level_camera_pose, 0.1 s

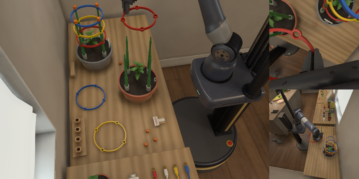R -53 810 1048, -1 100 1, -81 -1 59, 5. Base. Camera 1213, -1 83 56, 100 1 0
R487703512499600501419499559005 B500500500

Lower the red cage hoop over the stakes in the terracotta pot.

R484696501499600500411500546000
